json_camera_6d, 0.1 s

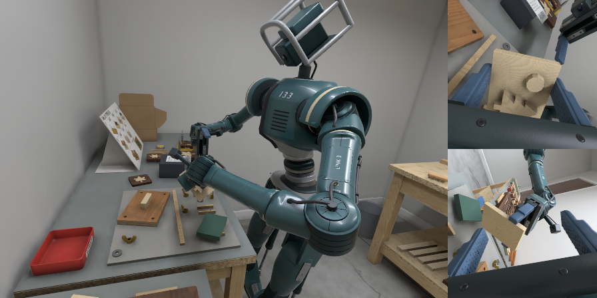R -64 2 887, 27 38 -89, 7 -93 -37, 97. L -98 87 783, -21 16 96, 77 -58 26, 75. Base. Camera 498, 7 -94 -32
{"right": {"position": [-0.064, 0.002, 0.887], "rotation": [0.961, -0.037, 0.275, 0.071, -0.926, -0.372], "gripper": 0.097}, "left": {"position": [-0.098, 0.087, 0.783], "rotation": [-0.598, -0.801, -0.002, 0.773, -0.577, 0.264], "gripper": 0.075}, "base": [0.000, 0.000, 0.000]}

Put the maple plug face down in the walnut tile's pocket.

{"right": {"position": [-0.060, 0.004, 0.883], "rotation": [0.961, -0.025, 0.274, 0.069, -0.942, -0.329], "gripper": 0.097}, "left": {"position": [-0.093, 0.067, 0.795], "rotation": [-0.775, -0.606, -0.179, 0.591, -0.796, 0.134], "gripper": 0.065}, "base": [0.000, 0.000, 0.000]}
